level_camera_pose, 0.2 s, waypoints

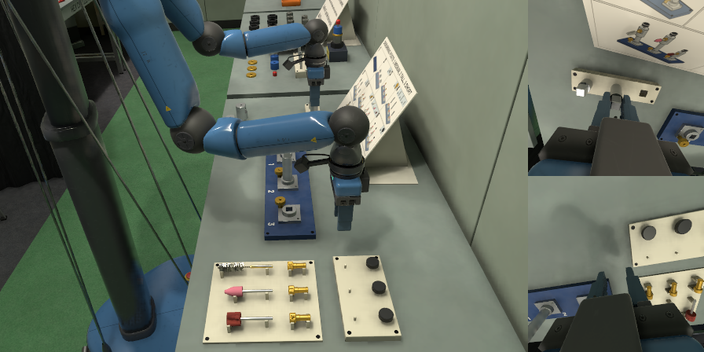R 137 617 716, 0 100 0, 0 0 -100, 36. L 134 624 1317, 0 100 0, -1 0 -100, 22. Base. Camera 707, -3 57 82, 100 5 0
R534654429500600500500500400036 L534656579500600500499500400022 B500500500

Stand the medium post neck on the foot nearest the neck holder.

L533656579500600500499500400000
